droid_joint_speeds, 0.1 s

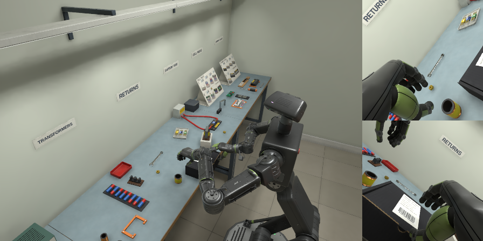R joints 44 34 -87 137 -26 -90 78, 400 -38 127, 57 11 -81, 79 17 58, 53, tips 15 13 124, 21 81 126, 4 80 126, -12 80 121, -28 82 110. L joints 69 58 -71 123 40 -56 44, 513 163 192, 32 -4 -95, -85 44 -31, 29, tips 15 -25 124, 22 -69 125, 4 -69 125, -13 -70 122, -28 -71 110. Torso joints 442. Base. Camera -27 1205 1185, 41 -75 -52, -88 -47 -1

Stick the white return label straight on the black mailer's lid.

[-0.13, -0.19, -0.31, -0.42, -0.44, 0.05, 0.35, 0.45, 0.000, 0.000, 0.000, 0.000, 0.000, 0.000, 0.000, 0.000, 0.000, 0.000, 0.000, 0.000, 0.000, 0.000, 0.000, 0.00, 0.00, 0.00, -0.01, 0.00, 0.01, 0.00, 0.70, 0.000, 0.000, 0.000, 0.000, 0.000, 0.000, 0.000, 0.000, 0.000, 0.000, 0.000, 0.000, 0.000, 0.000, 0.000, 0.001, 0.000, 0.000, 0.00]
